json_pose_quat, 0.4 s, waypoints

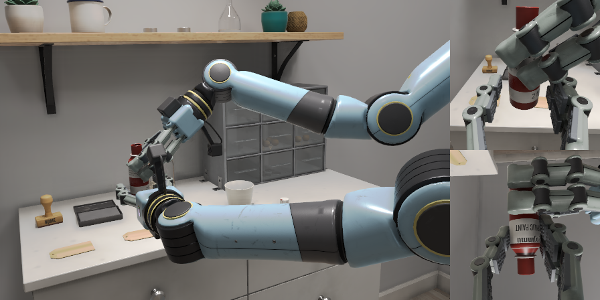R 708 -17 216, 55 55 -63, -70 71 0, 33. L 709 -25 177, 71 -71 0, -71 -71 0, 54. Camera 335 610 413, 30 -93 -23, -95 -30 -3
{"right": {"position": [0.708, -0.017, 0.216], "rotation": [0.397, -0.344, 0.835, 0.163], "gripper": 0.033}, "left": {"position": [0.709, -0.025, 0.177], "rotation": [0.270, 0.652, -0.272, 0.654], "gripper": 0.054}}

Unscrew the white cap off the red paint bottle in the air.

{"right": {"rotation": [0.397, -0.344, 0.835, 0.164], "gripper": 0.001}, "left": {"position": [0.697, -0.013, 0.176]}}
